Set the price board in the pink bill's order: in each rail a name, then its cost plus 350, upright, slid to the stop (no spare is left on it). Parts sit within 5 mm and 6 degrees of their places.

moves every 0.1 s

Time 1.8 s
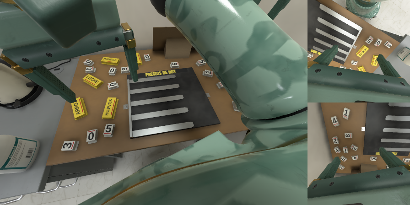C559 R566539336499600500409499459110e504513312 L471543283500600500409500459110e407486253 E476560

hold
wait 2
Re500500500 Le500498501
Re500500499 Le500496501
R500500499e500500499 Le500495501
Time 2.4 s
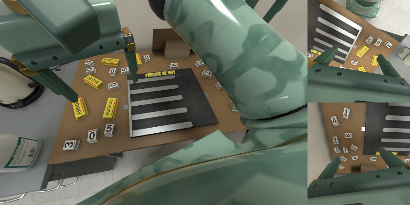C559 R565542337499600500409499459110e504515313 L471545285500600500409500459110e406487254 E476560

R500501499e500501499 Le500496501
R500501500e500500498 L500501499e500495501
Re501499498 Le500493501
Re501500497 Le500492501
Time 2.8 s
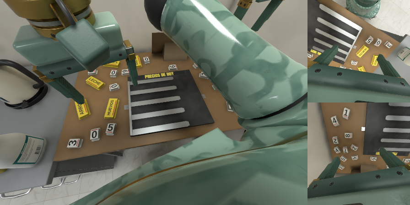C559 R564548339499600500409499459110e503521315 L470551287500600500409500459110e405491257 E476560

Re501500497 Le500492501
R500501500e501500496 Le500492501
Re501500496 Le500491501
Re502499495 Le501491501
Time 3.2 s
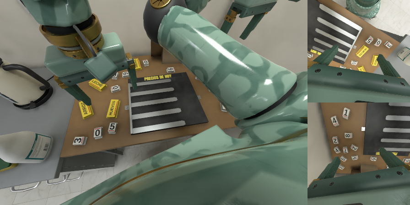C559 R563556343500600500409500460110e502529317 L468560291500600500409500459110e404496261 E476560

Re502499495 Le501491501
Re502500495 Le501492501
R499500500e502500495 Le501492501
Re503500494 L500500499e501492501
